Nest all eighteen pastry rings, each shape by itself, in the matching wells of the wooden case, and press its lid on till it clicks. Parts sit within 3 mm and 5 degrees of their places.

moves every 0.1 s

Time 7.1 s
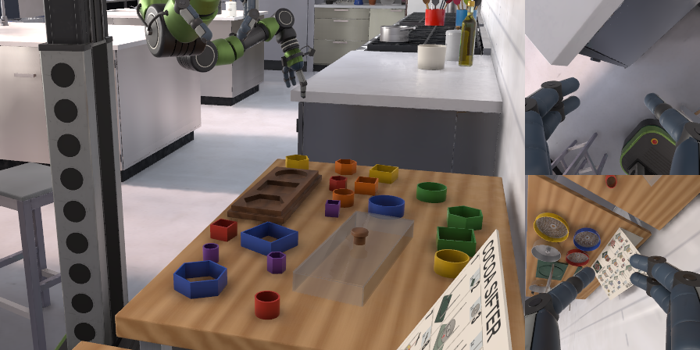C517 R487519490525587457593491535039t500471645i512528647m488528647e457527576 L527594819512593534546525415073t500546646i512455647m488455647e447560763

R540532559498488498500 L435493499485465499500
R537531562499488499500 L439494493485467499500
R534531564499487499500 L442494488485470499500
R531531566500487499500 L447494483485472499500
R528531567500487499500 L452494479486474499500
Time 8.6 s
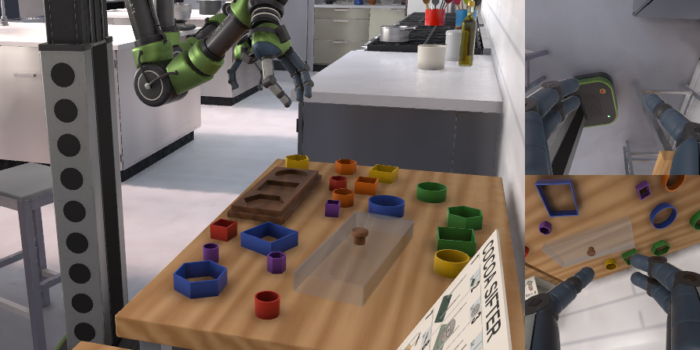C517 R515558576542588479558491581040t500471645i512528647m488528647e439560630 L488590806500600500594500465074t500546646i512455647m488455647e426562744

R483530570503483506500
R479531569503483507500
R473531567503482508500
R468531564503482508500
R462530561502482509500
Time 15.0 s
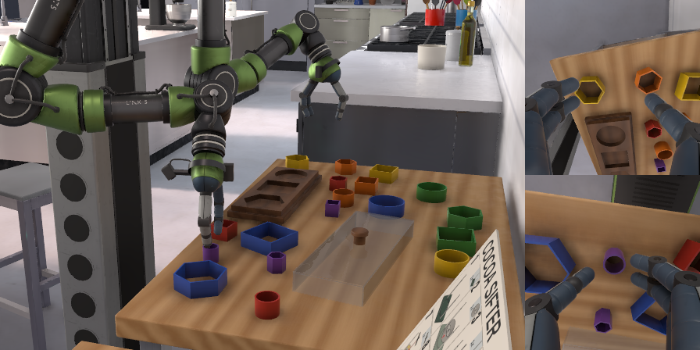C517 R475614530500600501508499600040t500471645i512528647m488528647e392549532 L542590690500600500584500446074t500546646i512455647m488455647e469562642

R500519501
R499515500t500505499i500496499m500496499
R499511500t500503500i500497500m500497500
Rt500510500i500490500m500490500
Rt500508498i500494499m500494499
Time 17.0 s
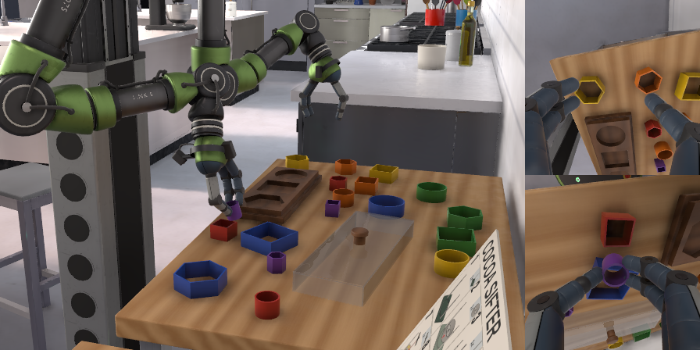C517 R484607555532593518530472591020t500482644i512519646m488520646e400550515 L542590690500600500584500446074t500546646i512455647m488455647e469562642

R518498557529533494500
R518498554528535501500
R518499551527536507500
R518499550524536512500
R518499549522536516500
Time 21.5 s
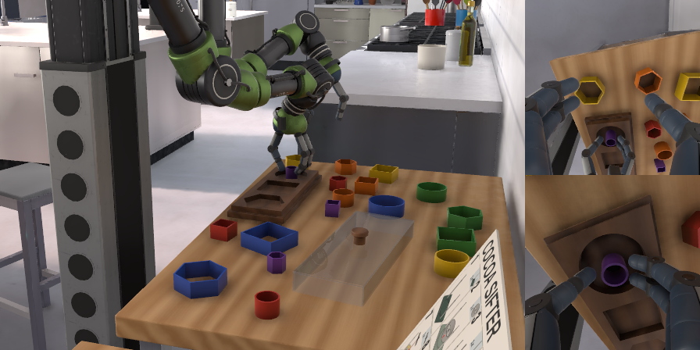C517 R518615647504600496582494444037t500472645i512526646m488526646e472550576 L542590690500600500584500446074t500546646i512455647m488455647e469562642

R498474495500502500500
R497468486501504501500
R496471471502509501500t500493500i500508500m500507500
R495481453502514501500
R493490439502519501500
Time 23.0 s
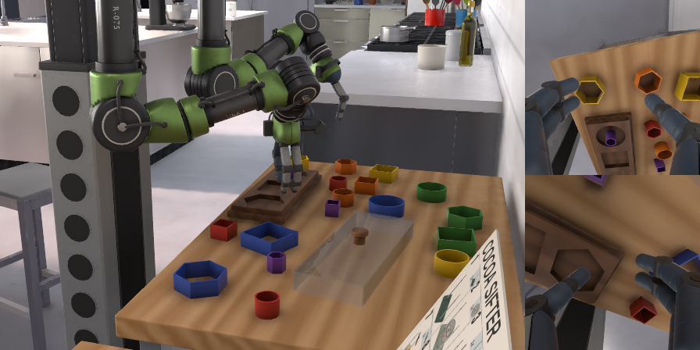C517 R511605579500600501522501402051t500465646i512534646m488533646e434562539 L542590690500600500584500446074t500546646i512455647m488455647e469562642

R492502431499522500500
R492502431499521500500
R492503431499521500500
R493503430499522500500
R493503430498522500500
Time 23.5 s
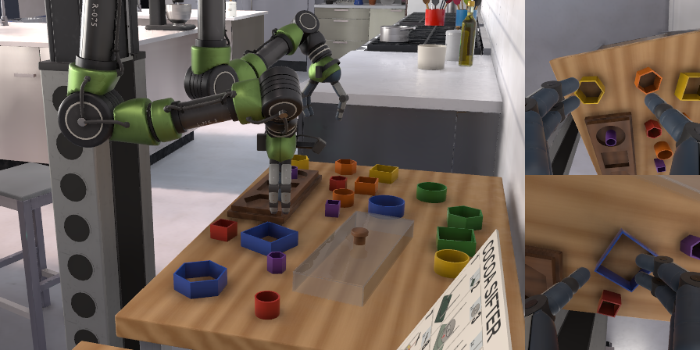C517 R508605550500600502490502400051t500465646i512534646m488533646e422561542 L542590690500600500584500446074t500546646i512455647m488455647e469562642

R493504430498522500500
R493504430498522500500
R493504430499522500500
R493505430499522501500
R493505430499521501500
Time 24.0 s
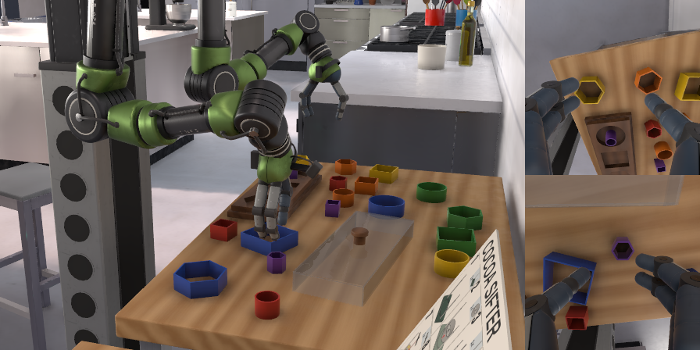C517 R505607522500600502460502409051t500465646i512534646m488533646e424561550 L542590690500600500584500446074t500546646i512455647m488455647e469562642

R493506430498521501500
R493507430498521500500
R493508430499522500500
R493509433499521500500
R493509438499519501500
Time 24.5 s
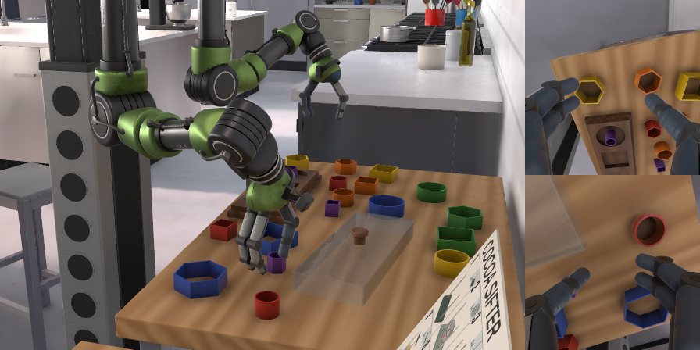C517 R502610494500600501434501425051t500465646i512534646m488533646e435562547 L542590690500600500584500446074t500546646i512455647m488455647e469562642

R494508449499516501500
R496507461499512500500
R498504475499508500500
R498502487
R499500495
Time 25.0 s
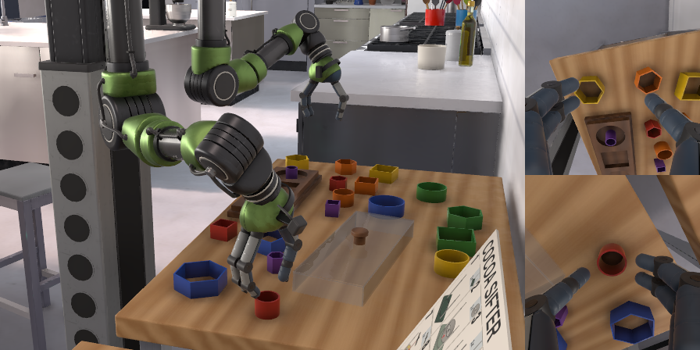C517 R501613480500600501424501435051t500465646i512534646m488533646e440563540 L542590690500600500584500446074t500546646i512455647m488455647e469562642

hold
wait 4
R498499501
hold
hold
hold
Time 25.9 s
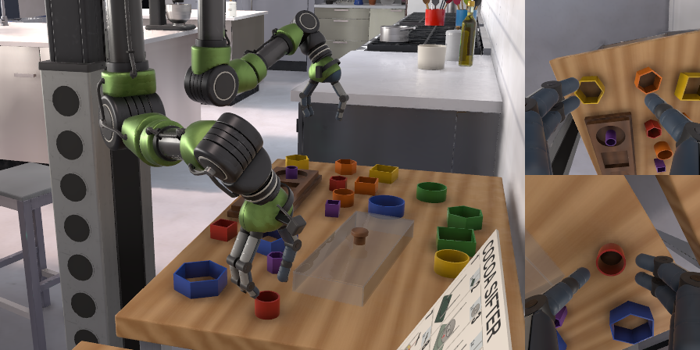C517 R501612480500600500424500435051t500465646i512534646m488533646e440563541 L542590690500600500584500446074t500546646i512455647m488455647e469562642

hold
R501506501
R502513502
R501517502
R500518501t500502500i500497500m500498500
R499514500t500505499m500497500
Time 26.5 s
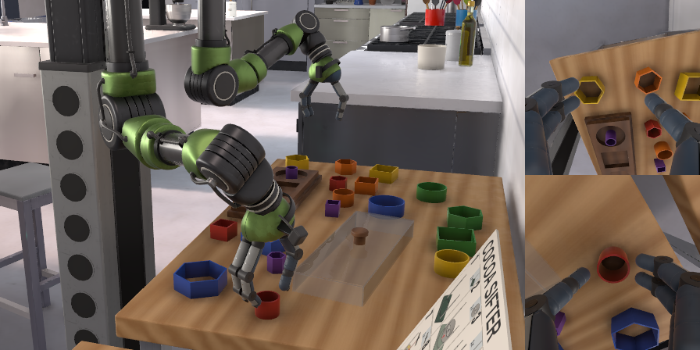C517 R501617481500600501424500435050t500466646i512534646m488533646e440563541 L542590690500600500584500446074t500546646i512455647m488455647e469562642

R499509500t500502500m500498500
R499504500t500506499i500496500m500496500
Rt500499500i500499500m500500501
Rm500501500
Rt500503500i500497500m500496500
Ri500496501m500494500
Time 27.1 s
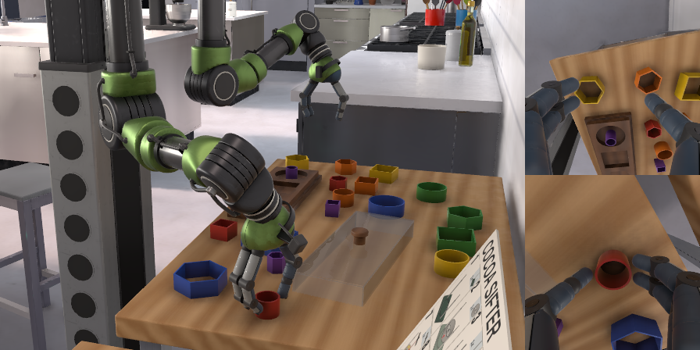C517 R501620481500600501424500435044t500469645i512530646m488530647e440563541 L542590690500600500584500446074t500546646i512455647m488455647e469562642

Rm500495500
Rt500504500i500495500m500495500
Rt500505499i500496499m500496499
Rt500514496i500489497m500489497
R499498500t500517495i500488496m500486496
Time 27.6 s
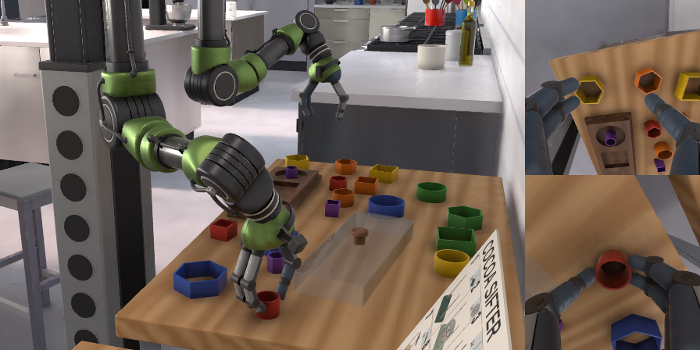C517 R501620481500600500424500435033t500475645i512525646m488525647e440563541 L542590690500600500584500446074t500546646i512455647m488455647e469562642

R499490500t500514495m500487496
R499480502500499500500t500513496
R500469510500498500500i500489497
R501465522500495500500t500512497m500488497
R503469539500491500500
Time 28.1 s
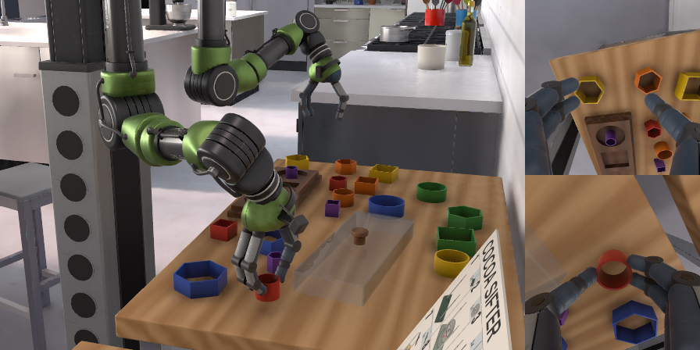C517 R502613482500600500425500434031t500476644i512524646m488525646e439562542 L542590690500600500584500446074t500546646i512455647m488455647e469562642

R504477554500488500500t500513496
R505485564500486500500t500514495m500487496
R505489567500485500500i500489497
R505491568501484500500t500514496
R505493568501484500500
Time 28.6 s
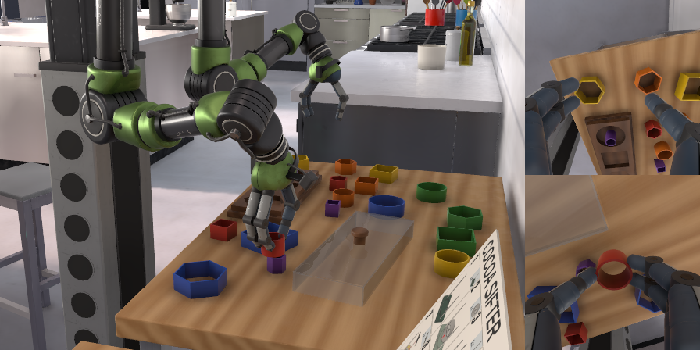C517 R504604508499600499440499420031t500476644i512524646m488524646e429561550 L542590690500600500584500446074t500546646i512455647m488455647e469562642

R505495568501484499500
R505496568501485499500
R505497569501485499500
R505497569501485500500
R505498569502484500500
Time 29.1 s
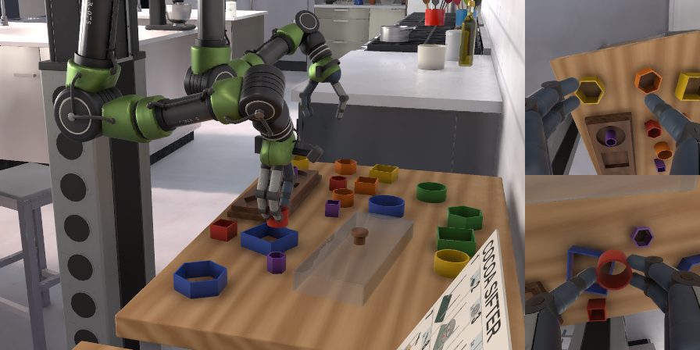C517 R507603537500600499459499409031t500476644i512524646m488524646e419560548 L542590690500600500584500446074t500546646i512455647m488455647e469562642

R506498569502484500500
R506498569502484499500
R506499569501485499500
R506499569501485499500
R506500570501484500500
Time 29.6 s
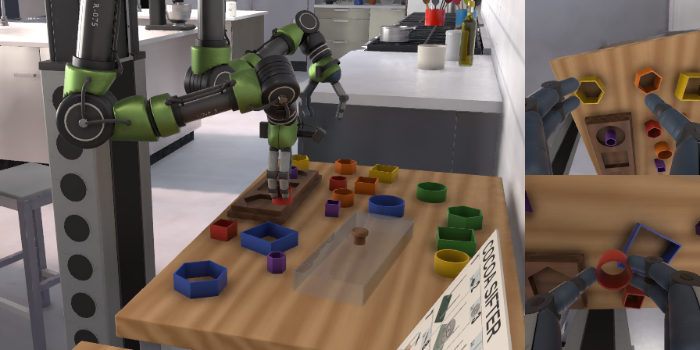C517 R510602565500600499480499402031t500476644i512524646m488524646e422561539 L542590690500600500584500446074t500546646i512455647m488455647e469562642

R506500570502484500500
R506500570502484500500
R506501570502485500500
R506501570501485500500
R506502569501484500500
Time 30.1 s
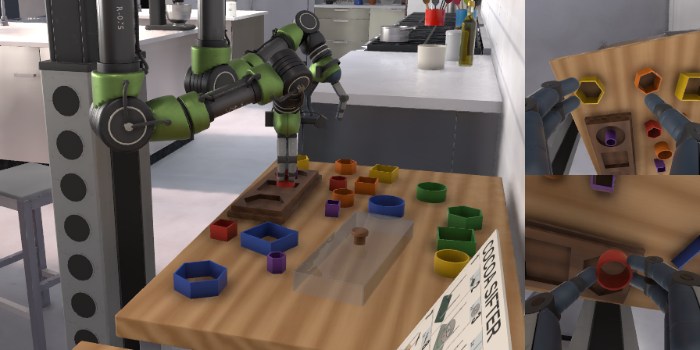C517 R512602591500600500501500400031t500476644i512524646m488524646e437562539 L542590690500600500584500446074t500546646i512455647m488455647e469562642

R506502569501484500500
R506502569501484500500
R506502570501485500500
R506503570501485500500
R506504569501485500500
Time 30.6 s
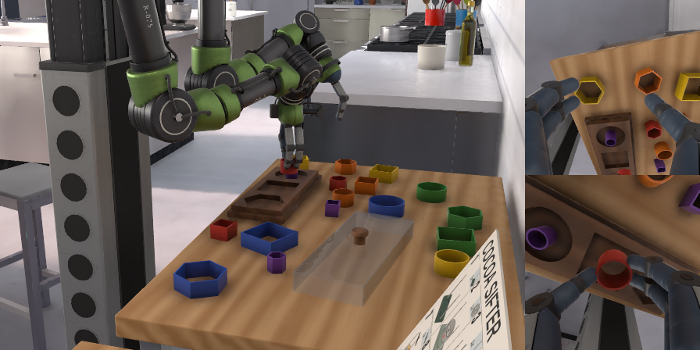C517 R515604623500600499525499403031t500476644i512524646m488524646e454561552 L542590690500600500584500446074t500546646i512455647m488455647e469562642

R505504563501485500500
R505504556501487500500
R503504543501490500500
R502503531501493499500
R500502517
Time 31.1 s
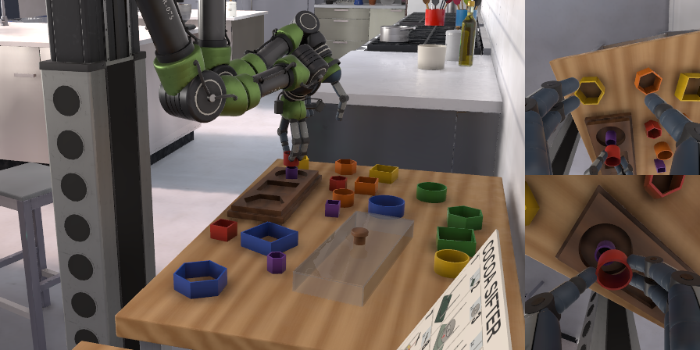C517 R518606645499600499542499409031t500476644i512524646m488524646e465555567 L542590690500600500584500446074t500546646i512455647m488455647e469562642

hold
hold
R499499500501500500500
hold
hold
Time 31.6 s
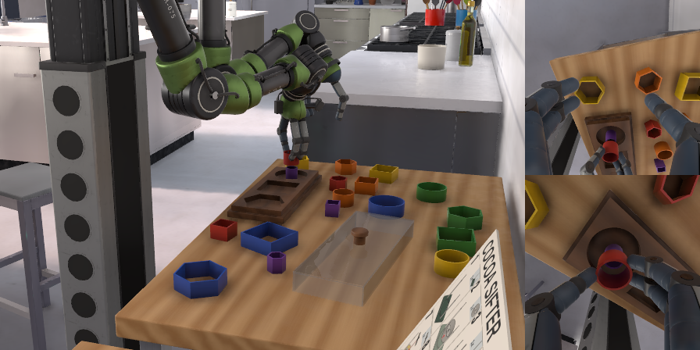C517 R518606647500600500543500410031t500476644i512524646m488524646e466554568 L542590690500600500584500446074t500546646i512455647m488455647e469562642

R500507499499500501500
R500514499
R500520499499500501500
R499522500
R499519500
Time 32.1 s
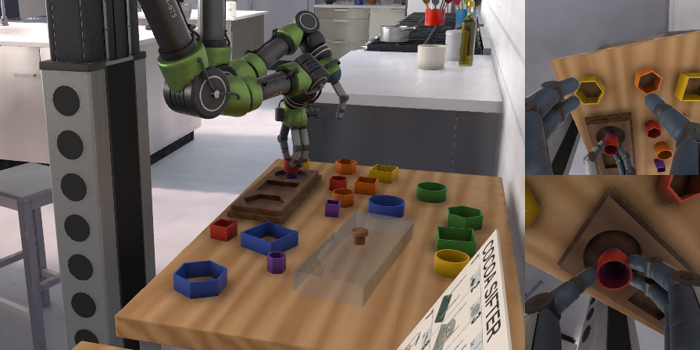C517 R518612647499600499543500410031t500476644i512524646m488524646e467554569 L542590690500600500584500446074t500546646i512455647m488455647e469562642

R499515500500500500500
R499509499
Rt500510497i500492498m500490497
Rt500503499i500497499m500497499
Rt500499500i500501500m500501500
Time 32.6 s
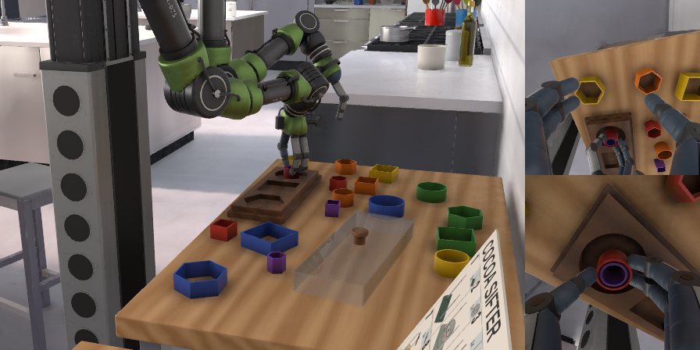C517 R518616647498600499543500410033t500475645i512525646m488525646e467554569 L542590690500600500584500446074t500546646i512455647m488455647e469562642

R499500500t500498500i500502500m500502500
Rt500497500i500503500m500503500
Rt500496500i500504500m500504500
Rt500494500i500505500m500505500
Rt500496501
Rt500497501i500503500
hold
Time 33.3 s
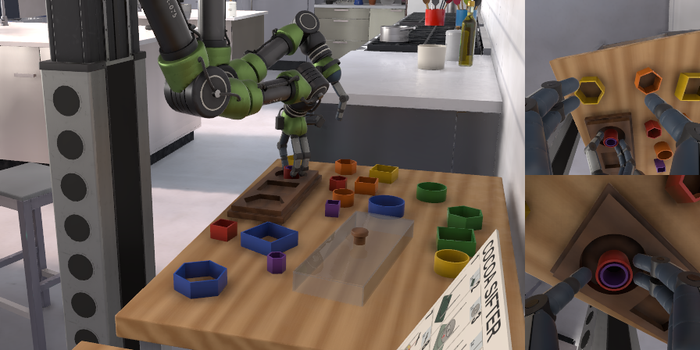C517 R518616647499600499543500410047t500467645i512531646m488531647e467554569 L542590690500600500584500446074t500546646i512455647m488455647e469562642

R498498499
R498490499
R499480498
R504472494
R509470486t500496500i500504500m500504500
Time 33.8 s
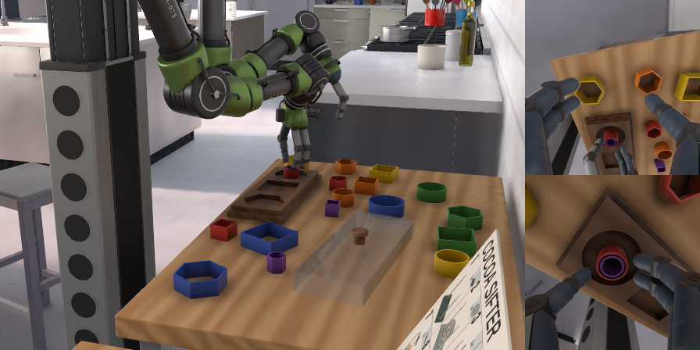C517 R519610646499600499543500410048t500467646i512532646m488532647e467554569 L542590690500600500584500446074t500546646i512455647m488455647e469562642

R519479473t500493500i500507500m500507500
R528490461
R535499452501500499500
R538503449
R539505448
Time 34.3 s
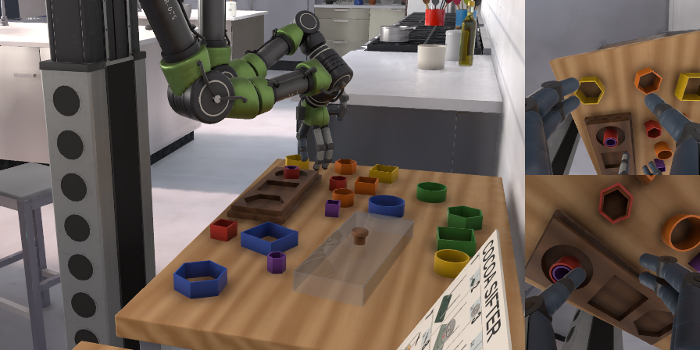C517 R532607629499600500543501410061t500460646i512538646m488538647e469555563 L542590690500600500584500446074t500546646i512455647m488455647e469562642

R538507450
R535509454
R531511459
R523511468
R516509477
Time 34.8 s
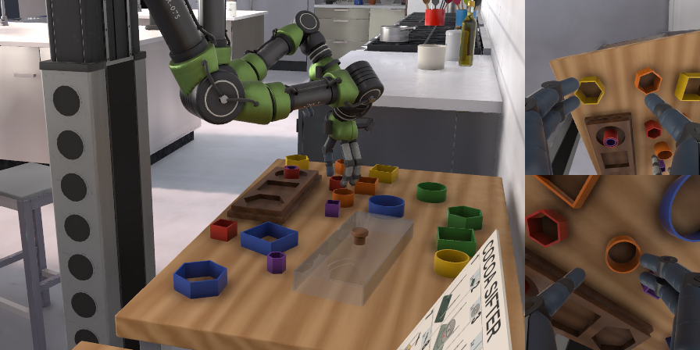C517 R545611612499600500543501410061t500460646i512538646m488538646e475554558 L542590690500600500584500446074t500546646i512455647m488455647e469562642

R508505487500500499500
hold
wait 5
R499499499
hold
hold
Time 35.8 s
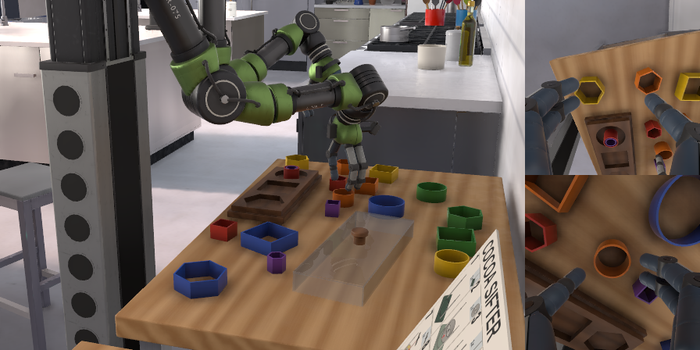C517 R547612610500600500543500410061t500460646i512538646m488538646e476554557 L542590690500600500584500446074t500546646i512455647m488455647e469562642

R499506500
R499512501
R499517501
R499518500
R499515499t500505500i500497500m500497500
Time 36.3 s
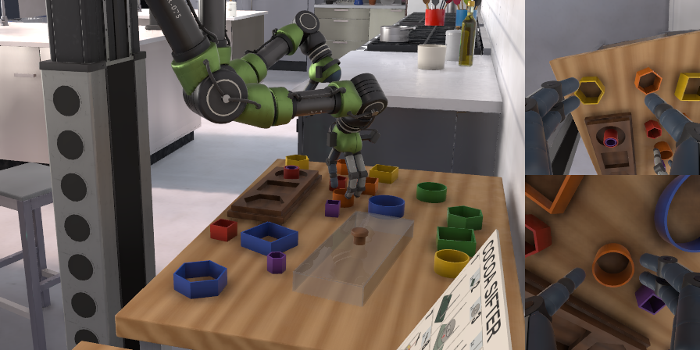C517 R547618610500600500543500410061t500460646i512538646m488538646e476554558 L542590690500600500584500446074t500546646i512455647m488455647e469562642

R499510499t500502500i500498500m500498500
Rt500506499i500495500m500495500
Rt500499500i500499500m500499500
Rt500499500
Rt500504500i500496500m500496500
Rt500505500i500495500m500495500
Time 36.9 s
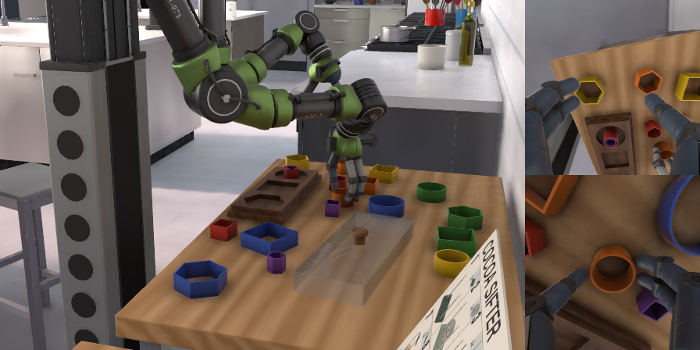C517 R547620610500600500543500410052t500465645i512534646m488534647e476553558 L542590690500600500584500446074t500546646i512455647m488455647e469562642

hold
Rt500504500i500495500m500496500
Rt500507499i500495499m500495499
Rt500515496i500489498m500489498
R499498500t500521493i500485496m500484496
R499490500t500517495i500486497m500485497
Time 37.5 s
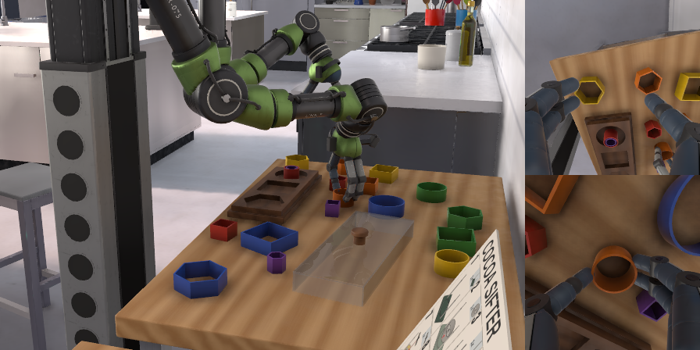C517 R547619610500600500543500410041t500471644i512530646m488530646e476553558 L542590690500600500584500446074t500546646i512455647m488455647e469562642

R498480500
R495468504t500514497i500487497m500486497
R489462511t500513497i500488497m500487497
R479465524t500512497m500488497
R470473536t500512498i500489498
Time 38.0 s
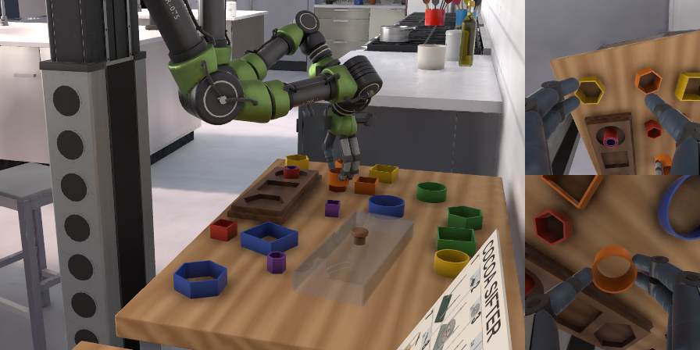C517 R543607615500600500543500410042t500471645i512530646m488530647e474554558 L542590690500600500584500446074t500546646i512455647m488455647e469562642

R463483544t500511498i500490498m500489498
R460490548
R458496549i500491498m500490498
R459499549t500511497
R462502545t500510498m500491498
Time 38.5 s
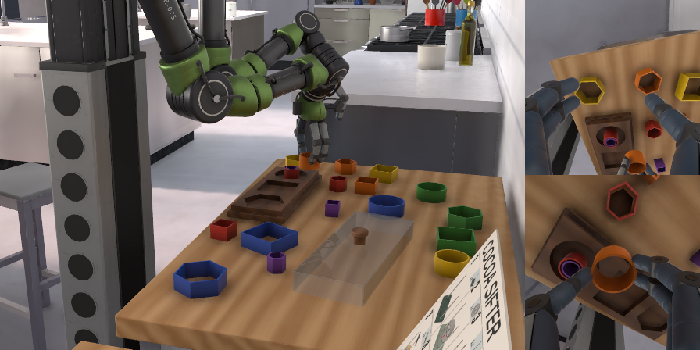C517 R527604635500600500543500410042t500470645i512529646m488530647e469555564 L542590690500600500584500446074t500546646i512455647m488455647e469562642

R466504540i500492499
R473505531
R481505522
R489503512
R494501505
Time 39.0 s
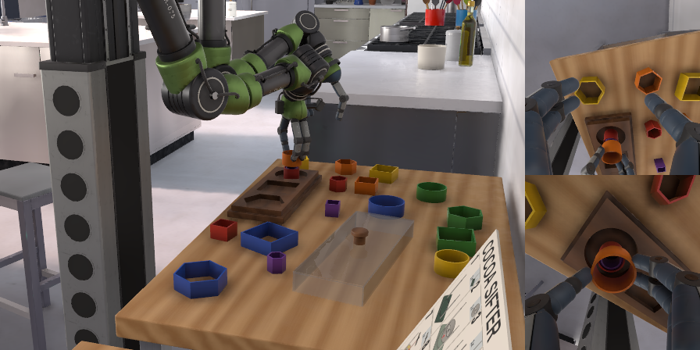C517 R518606646500600500543500410042t500470645i512529647m488530647e466555568 L542590690500600500584500446074t500546646i512455647m488455647e469562642

Rt500509498m500492498
Ri500493498
hold
hold
R499507500
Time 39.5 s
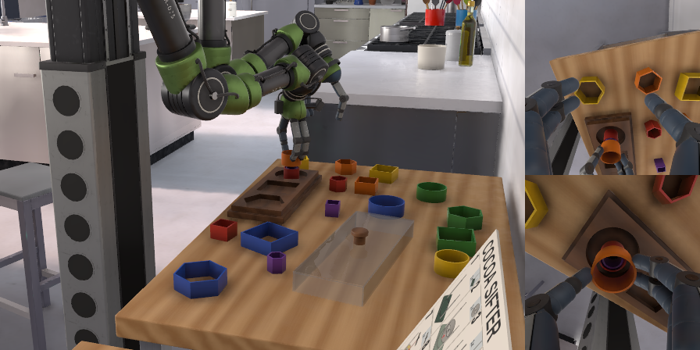C517 R518606647500600500543500410042t500470645i512530646m488530646e466555568 L542590690500600500584500446074t500546646i512455647m488455647e469562642

R499514500
R499520500t500510498i500492498m500491498
R499522500
R499519500
R499514500
